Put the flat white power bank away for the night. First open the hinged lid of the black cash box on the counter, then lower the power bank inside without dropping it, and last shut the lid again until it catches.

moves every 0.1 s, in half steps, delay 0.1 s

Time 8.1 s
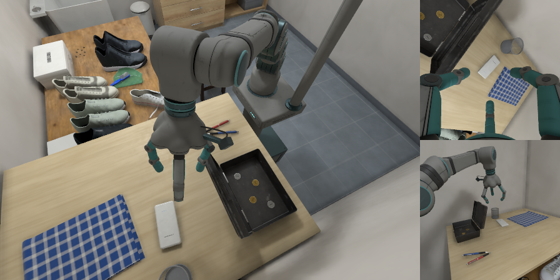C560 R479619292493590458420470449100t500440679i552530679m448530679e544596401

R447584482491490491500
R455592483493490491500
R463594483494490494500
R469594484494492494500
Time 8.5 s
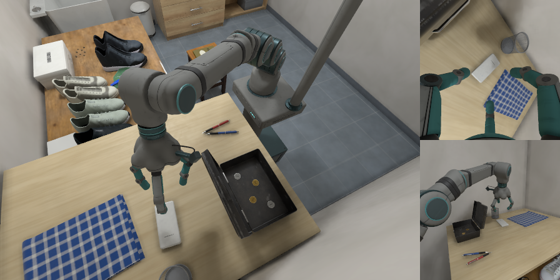C560 R466641288504588452423472443100t500440679i552530679m448530679e532607397

R475580488494494494500
R483566491496496494500
R488544493498496496500
R494528498
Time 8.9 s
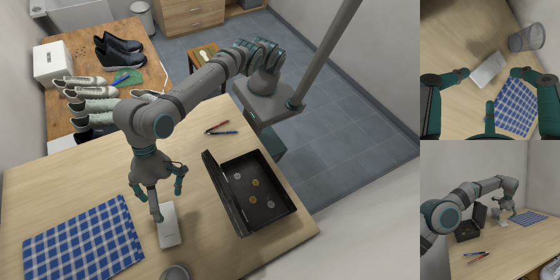C560 R462657285510586450424474440100t500440679i552530679m448530679e528612396

R498514498
hold
hold
hold
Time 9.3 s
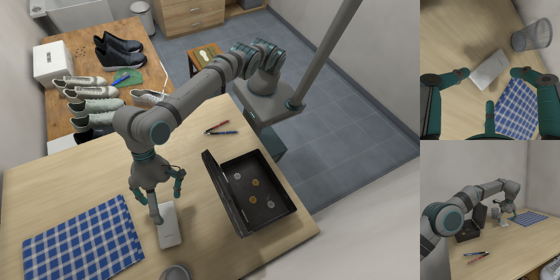C560 R461661285511586450425474440100t500440679i552530679m448530679e527614395

hold
R505518488
R508538474
R508544472
R504532478
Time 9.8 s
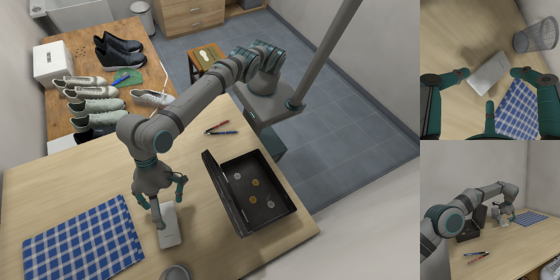C560 R462666281511586450425475439100t500440679i552530679m448530679e527617393

R503526482
R503522486
R503510492
hold
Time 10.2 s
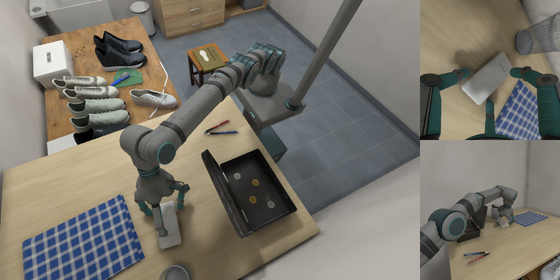C560 R463672277511586450425474439100t500440679i552530679m448530679e527621391

hold
Rt500506500i495497500m505497500
Rt500501500i499499500m501499500
R498500500t500504499i494497499m506497499
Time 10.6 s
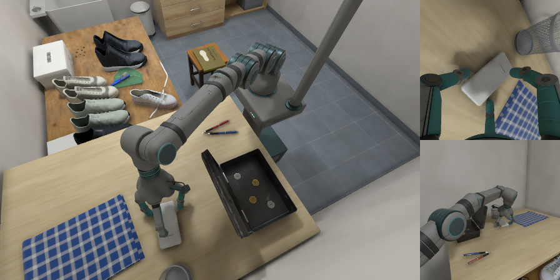C560 R463672277511586450425474440096t500443679i550529679m450529679e527621390

Rt500505500i496498500m504498500
Rt500505500
Rt500504501i497498501m503498501
R502500500t500505500i496498500m504498500
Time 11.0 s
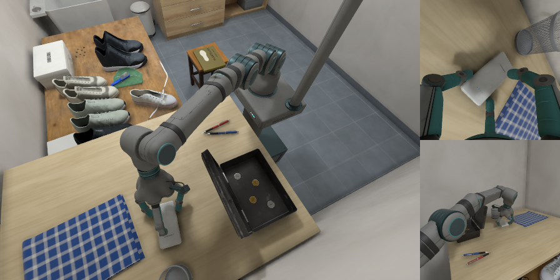C560 R463672277511586450425474440085t500448679i546526679m454526679e527622390

Ri496498500m504498500
Ri496498499m504498499
Rt500507498i491495498m509495498
Rt500511497i487492496m513492496
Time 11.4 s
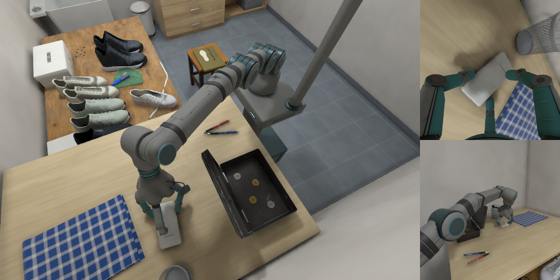C560 R463672277511586450425474440077t500451679i542524678m458525678e527621390

hold
Rt500508499i495497499m508493498
Rt500505499i502501501m505493498
Rt500503499i505503502m502494499
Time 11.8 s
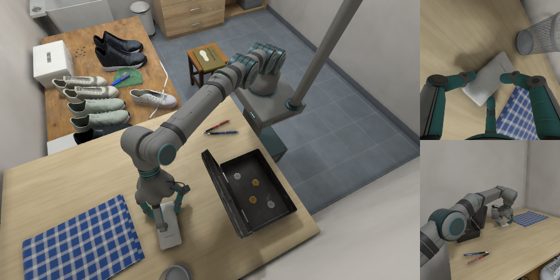C560 R463672277511586450425474440064t500455678i531518675m462525678e527621390

Rt500502500i506503502m501495500
Rt500502500i505503502m500496500
R498500506t500505499i500500501m504494498
R497500518t500506498i497498499m506493498
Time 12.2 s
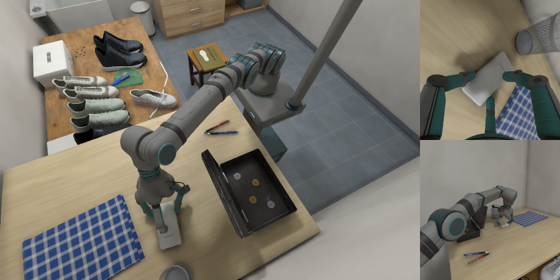C560 R463672277511586450425474439070t500454679i537521678m460525679e527621390

R494500534t500507499i496498499
R492500550t500506499i498499499
R489500563t500505499m504494499
R489500571t500503499i502501501m503494499
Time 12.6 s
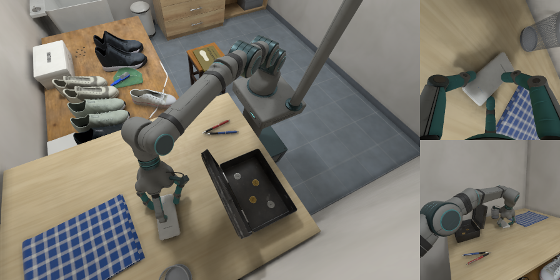C560 R461672286511586449425474440067t500455679i533519677m461525679e528613396

R491500574t500502499i503502501m502495499
R489500573i504502501m501495499
R489500571t500502500i503502501m501496500
R489500573
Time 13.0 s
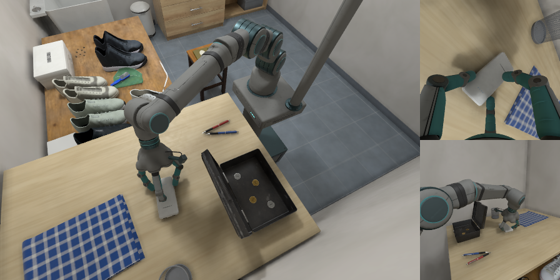C560 R459672302511585449425473440070t500454679i536521678m460524679e531601407

R489500569t500504499i499499500m504494499
R489500563m504495499
R492500552t500503499i499500500m503495499
R495500538i501501500m502496499
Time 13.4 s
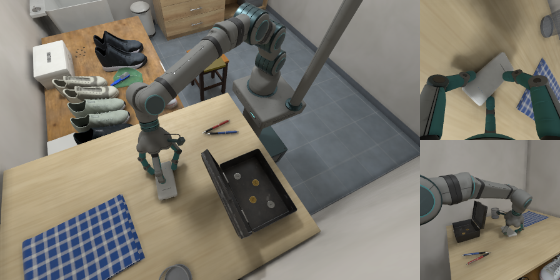C560 R456672317511585449425474440070t500454679i536521678m460524679e532594416

R496500524t500501500i501501500m501498500
Rt500501500i500499500m501500500
Rt500498500i502501500m498501500
Rt500496500i504502500m496502500
Rt500492500i508505500m493503500
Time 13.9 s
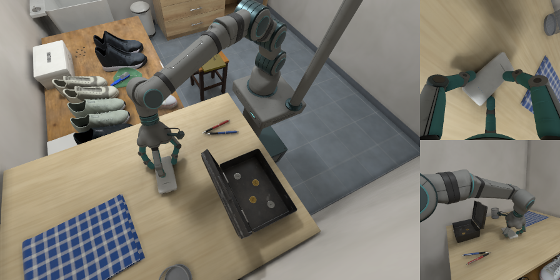C560 R456672321511586450425474440071t500453679i537521678m460526679e533592418

Rt500493500m493502500
Rt500497500i505503501m497500500
hold
R500490500t500490500i511507501m491504500
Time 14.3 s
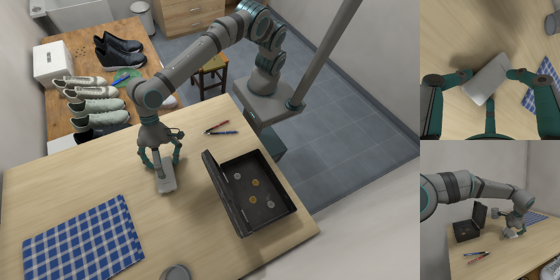C560 R456672321511586450425474440087t500446679i544526678m453528679e533593418

R500474500t500489500i511507500m490505500
R498468498506506500500
R499478492516514499500
R499490488522520500500
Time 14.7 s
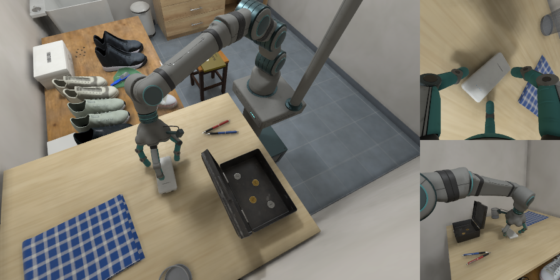C560 R456668321510587451423475441107t500436679i555532679m445532679e533592418

R497498486526522500500
R497500484528522500500
R497500484528524500500
R497500486528524500500
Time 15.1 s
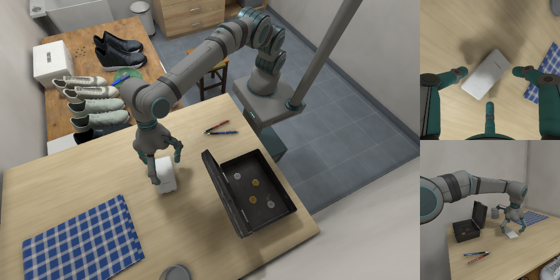C560 R455667319504595468414487450110t500436679i556533679m444532679e533596411

R499502486528524500500
R499502486524522502500
R497500488520518501500
R497500490516512499500
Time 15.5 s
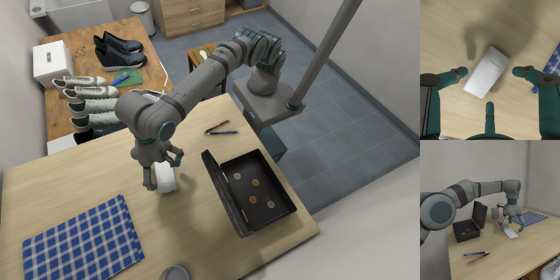C560 R454667316499599489406496466110t500436679i556533679m444532679e530610397

R498502494512508499500
R500502498506506500500
R500500500502502500500
R500498500
